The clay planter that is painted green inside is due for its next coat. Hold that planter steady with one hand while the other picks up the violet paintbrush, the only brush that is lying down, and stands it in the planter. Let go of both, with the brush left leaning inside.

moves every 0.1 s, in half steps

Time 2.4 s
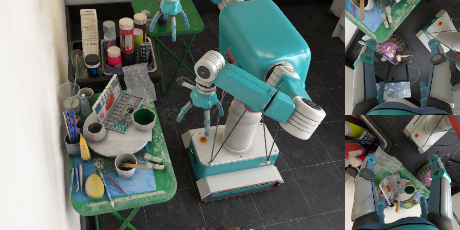C548 R512695541501600499524499403126t500427623i572500623m500572623r428500623e519656612 L539712441500600499476500597126t500573623i573500623m500427623r427500623e601672409

R502498501 L502498501
Li502500499r498500499
Li508500496r492500496
Li514500492r486500492
Li519500488r481500488
Li516500489r484500489
Li511500492r489500492
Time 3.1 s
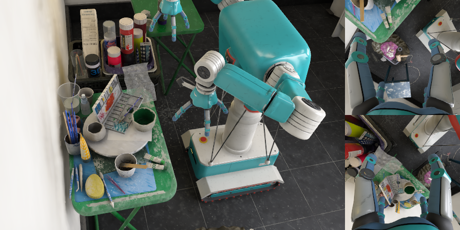C548 R512695541501600499524499403126t500427623i572500623m500572623r428500623e519656612 L539712441500600499476500597126t500573623i590500613m500427623r410500613e601672409

Li506500495r494500495
R502496501 Li502500498r498500498
Rt500501500i499500500m500499500r501500500 Lt500499500i502500499m500501500r498500499
R492510491t500509500i491500500m500491500r509500500 L485502508503502505500t500491500m500509500
R478528476t500512500i488500500m500488500r512500500 L460512521505506512500t500488500m500512500
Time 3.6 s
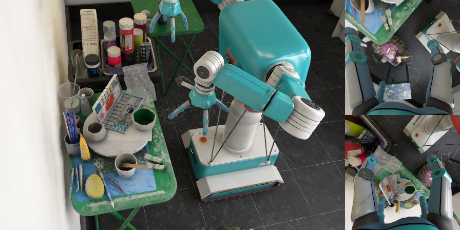C548 R510697540501600499524499403121t500432624i567500624m500567624r433500624e518657611 L536713443497600501477498597122t500568624i597500608m500432624r403500608e601672409

R466548462499498502500t500511500i489500500m500489500r511500500 L437522533509510519500t500489500m500511500
R457560455t500508499i490500499m500490499r510500499 L424528542511512524500t500492500m500511500
R456564453497498501500t500506500i490500500m500490500r510500500 L421532545512512529500t500494500m500511500
R454566452497496501500t500505500i489500500m500489500r511500500e485536454 L419536544514514529500t500495500m500511500
R456568453t500506500i490500500m500490500r510500500 L424538542515516532500t500495500m500510500
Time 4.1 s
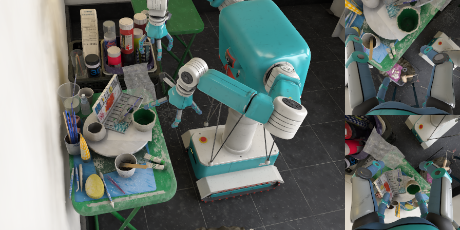C548 R498714527500600498526498403093t500445623i551500623m500551623r449500623e513666599 L514722454474596514492484598093t500555624i596500608m500449623r404500608e591675410

R458568454499498504500t500507500i496500500m500496500r504500500 L432540538515514532500t500494500m500504500
R458572454497498503500t500508500i496500500m500496500r504500500 L439540534515514532500t500493500m500504500
R457572455497496503500t500500501i494500499m500494499r506500499 L444540531515514532500t500499500m500501500e484524497
R461572457t500512499i474500495m500474495r526500495 L452542527515516532500t500493500i499500501m500518498r501500501e487528496
R464574460497496503500t500502500i499500500m500499500r501500500 L457542522515516532500t500500499i499500500m500501500r501500500e492534491
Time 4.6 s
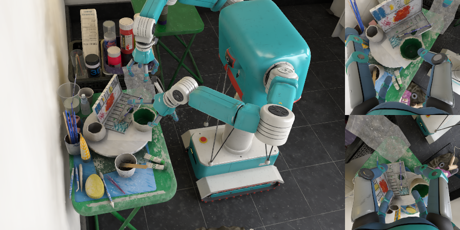C548 R487733515498600497528498404076t500452624i541500622m500541622r459500622e511680585 L499733463453583530510471595081t500549624i596500609m500455623r404500609e585682409

R466578462497496503500t500503500 L466544517515514532500t500497500m500499500e494534492
R470578468497496503500t500498500 L472542516513514531500t500498500m500499500e494538492
R478570476 L479540512511512524500t500498500i502500498m500496500r498500498e494534494
R486556485499498502500 L485538508508506515500i502500498r498500498e490528497
R494534492 L490526505504502508500i502500498r498500498
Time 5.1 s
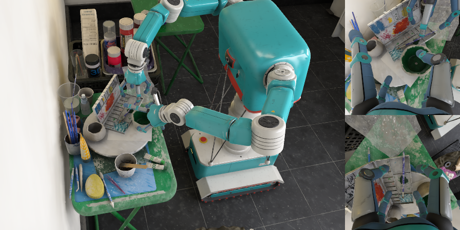C548 R479754507497600495531496405077t500455623i545500623m500545623r455500623e512694575 L490746467439566545529466589077t500546623i592500612m500455623r408500612e583691408

Ri501500500m500501500r499500500 L497508503
R502500501499500502500 L502500501i504500496r498500498
Lr498500498
hold
hold
Lr496500497
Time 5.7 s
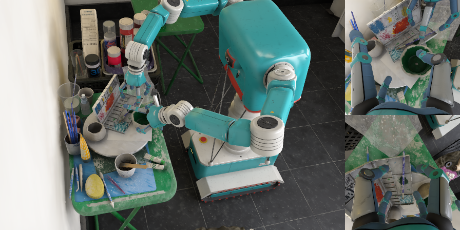C548 R479755507496600495531497405077t500455623i545500623m500545623r455500623e512695575 L490747467439565545529465589078t500546623i592500612m500454623r410500614e582692408

R502492501 L502494501
L502492501
Lr497500497
Lr497500497
Lr497500497
Rt500504500i496500500m500496500r504500500 L502498501m500501500
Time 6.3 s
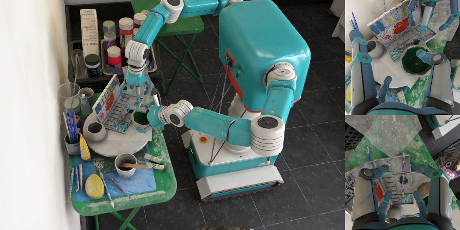C548 R479755507496600495531496405077t500455623i545500623m500545623r455500623e512695575 L490746467439565545529466589078t500546623i592500612m500454623r407500612e583692408

R501500498t500512500i488500500m500488500r512500500 L502502501t500496500i503500497m500506500r497500497
R501504498t500512500 L500506500t500497500i504500496m500503500r497500497
R501506496t500512500i488500500m500488500r512500500 L500508500t500497500m500504500
R501506496t500513500i488500500m500488500r512500500 L500508500t500493499i502500498m500509499r498500499
R501506496t500513500i488500500m500488500r512500500 L500510500t500499500i504500496m500501500r496500497
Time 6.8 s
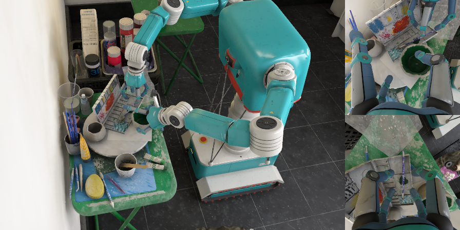C548 R479756506496600495531496405048t500470624i532500623m500532623r468500623e513696574 L490748467439565545529466589069t500541623i592500612m500460623r407500612e582693408

R499506496t500506500i490500500m500490500r510500500 L498512499t500495499i503500497m500507499r497500497
R499508496t500505498i493500498m500493498r507500498 L498512499t500497500i505500496m500503500r497500498
R501508496t500503500i497500500m500497500r503500500 L498512499t500498500
R501508496500502500500t500503499i497500499m500497499r503500499 L499512502t500494499i502500498m500509498r500500499
R501508496t500505499i493500498m500493498r507500498 L499514502t500496500i503500498m500504500r499500499
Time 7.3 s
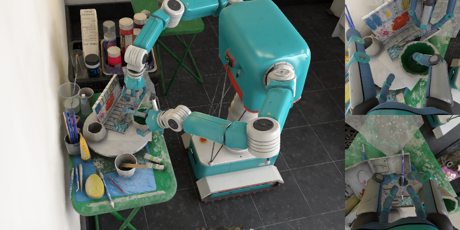C548 R479759505496600495531496405028t500480623i522500623m500522623r478500623e513699572 L489752467439565545529466589057t500536623i595500610m500466623r405500609e580695408

R501510496t500501500i499500500m500499500r501500500 L497514501m500504501
R501508498t500503499i495500498m500495498r505500498 L497510501t500497501m500503501
R500506500t500498501i502500501m500502501r498500501 L499508502t500496501m500504501
R501506498i501500501m500501501r499500501 L500508500m500505500
R501508498 L500508500t500495500m500505500
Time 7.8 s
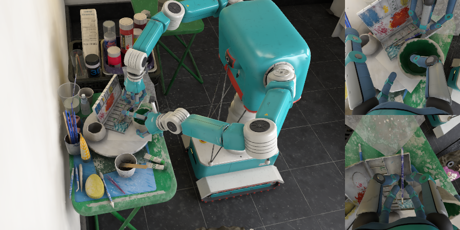C548 R478762504496600495530496405024t500481623i519500622m500519622r481500622e514701571 L488756467439565545529465589045t500530623i596500609m500472623r404500609e579697408

R503508499 L499508502t500495500m500506500
R502506501 L499506502t500495500m500505500
R502504501 L500504500t500495500m500505500
R501504498 L500502500t500495500m500505500
R501504498 L499500502t500495500m500505500
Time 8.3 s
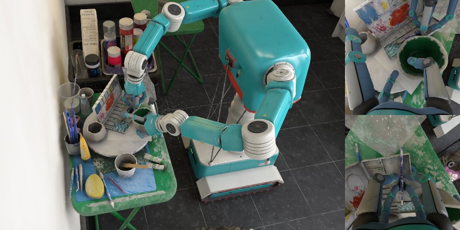C548 R479765504496600495531497405026t500481623i520500623m500520623r480500623e514702570 L488759467439565545529465589030t500523623i596500608m500479623r404500609e578698409

R502502501 Lt500495500m500505500
R502502501 L502498501t500495500m500506500
R500502500 Lt500495500
R502502501 Lt500495500m500506500
R502502501 Lt500495500
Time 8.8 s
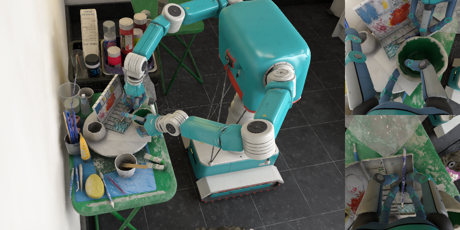C548 R478766504496600495530497405026t500481623i519500623m500520623r480500623e514703570 L488759468439565545529466589017t500516623i596500608m500486624r404500609e578698409

Lt500499500m500503499
Lt500495498i498500502m500508496r502500501
R502498501 Lt500493496i495500504m500511494r505500504
Lt500491495m500513493r505500504
Li495500504r505500504
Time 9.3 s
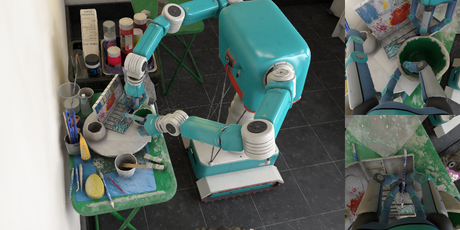C548 R479767504496600495531497405026t500481623i519500623m500520623r480500623e514704570 L488759468439565545529465589004t500510622i593500612m500493621r408500611e578698409

Li495500504r505500504
Li495500504r505500504
Ri501500501 Li494500504r506500504
Li494500504r506500504
Li494500504r506500504
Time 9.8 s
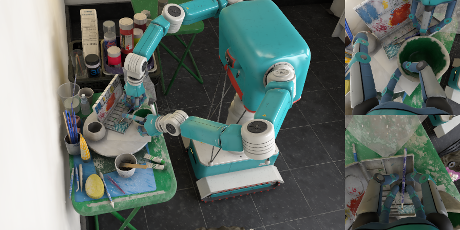C548 R479767504496600495530497405026t500480623i519500623m500520623r480500623e514704570 L488759468439565545529466589004t500510621i585500617m500493621r415500617e578698409

Lt500494497i494500503r506500503
hold
R504498499
R505500497t500504500i496500500m500496500r504500500 Li496500502r504500502
Rt500505500i495500500
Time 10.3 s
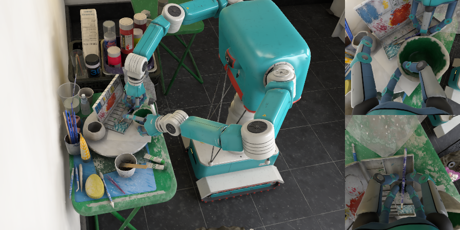C548 R479767504496600495530497405025t500481623i518500623m500519623r481500623e514704570 L488759468439565545529466589004t500510622i579500620m500493621r421500620e578698409

Rt500505500m500495500r505500500
R502498501t500505500i495500500m500495500r505500500
Rt500505500i496500500m500495500r505500500
Rt500505500i496500500m500495500r505500500
Rt500505500i495500500m500495500r505500500
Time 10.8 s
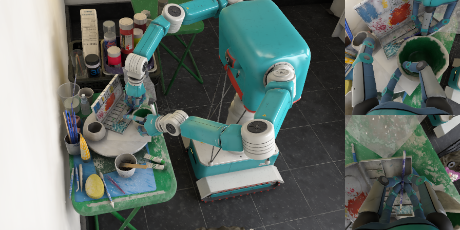C548 R479767504496600495530497405011t500488623i512500623m500513623r487500623e514704570 L488759468439565545529466589004t500510622i576500622m500493621r424500622e578698409

Rt500499500i501500500m500495500r505500500
Rt500502499i498500499m500498499r502500499
Rt500505497i493500496m500494496r507500496
Rt500508496i490500495m500492495r508500495
R502496501
R502490501t500505497m500494497
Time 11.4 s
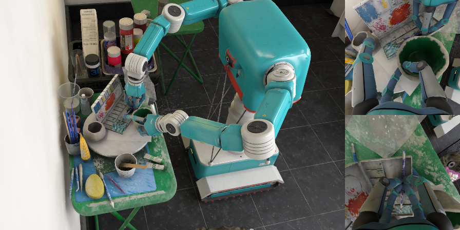C548 R479767504496600495530497405003t500492622i509500622m500508622r491500622e514703570 L488759468439565545529466589004t500510622i576500622m500493621r424500622e578698409

R502484501t500504498i494500497e502486501
R500478500t500504498i494500497m500493496r507500496
R500472500t500505498i493500497m500492496r508500496
R502472501t500506497i491500496m500491495r510500495
R502478501i490500495m500490494r511500494
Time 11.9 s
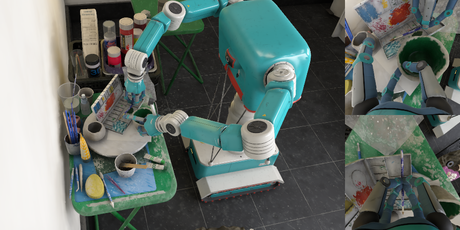C548 R479761504496600495531497405002t500493622i508500622m500508622r492500622e515700570 L488759468439565545529465589004t500510622i576500622m500493621r424500622e578698409

R502490501
hold
hold
hold
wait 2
Re496516505
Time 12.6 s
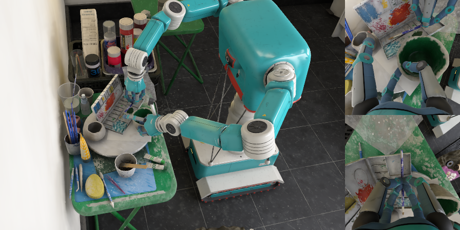C548 R479761504496600495531496405002t500493622i508500622m500508622r492500622e515699570 L488759468439565545529465589004t500510622i576500622m500493621r424500622e578698409

Re494528505
Re496530505
R503496499e499528502
Re500528500
Re501528498
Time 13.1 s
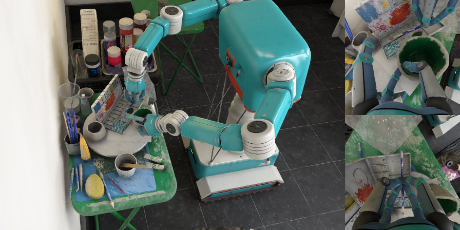C548 R479761504496600495531497405002t500493622i508500622m500508622r492500622e514707571 L488759468439565545529466589004t500510622i576500622m500493621r424500622e578698409

R499492502499498502500e498520499
R497480503503492505500e501502498
R491468508508486509500
R491462510510478514500
R490462512512474516500
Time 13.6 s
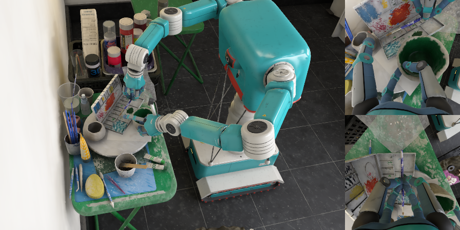C548 R477755505490600499540503409002t500493622i508500622m500508622r492500622e514706571 L488759468439565545529465589004t500510622i576500622m500493621r424500622e578698409

R493464510514472517500
R493466508516470517500
R493468508516470517500
R493472508515472519500
R496474505513472519500
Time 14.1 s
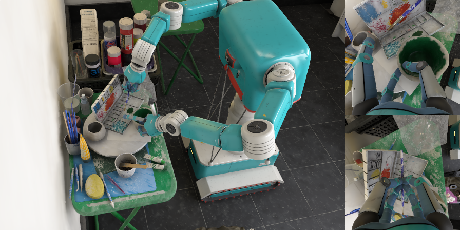C548 R474747508473596508562524425002t500493622i508500622m500508622r492500622e514701572 L488759468439565545529466589004t500510622i576500622m500493621r424500622e578698409

R497474503514470517500
R497474501516470517500
R498476499516470517500
R501478496514472517500
R501478496513470519500
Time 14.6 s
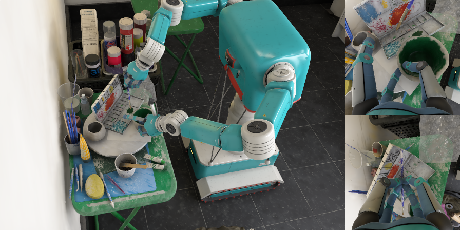C548 R473741508455589510574544449002t500493622i508500622m500508622r492500622e513696573 L488759468439565545529465589004t500510622i576500622m500493621r424500622e578698409

R502478494515470519500
R502480492516472517500
R504482489514472517500
R504482487514470517500
R505484485514470517500
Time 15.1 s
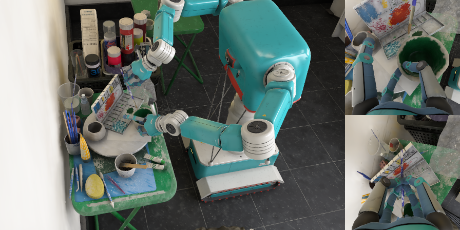C548 R473736505438578506575562478002t500493622i508500622m500508622r492500622e513693574 L488759468439565545529466589004t500510622i576500622m500493621r424500622e578698409

R505486483514470517500
R507486483515470519500e505480497
R508488480515470519500e505486497
R507492477514470517500e504494495
R508502473514472517500e505500489
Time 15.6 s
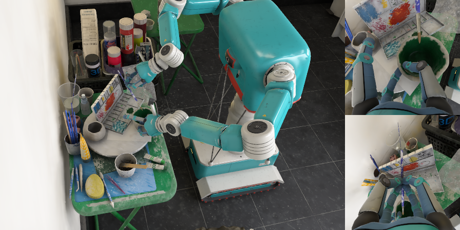C548 R474733499425566496566575509002t500493622i508500622m500508622r492500622e514690573 L488759468439565545529465589004t500510622i576500622m500493621r424500622e578698409

R516520467512474516500e510506482
R524542463511478512500e511520476
R526552468504488508500e511536472
R526556477501496503500e508552475
R522544484e505550483
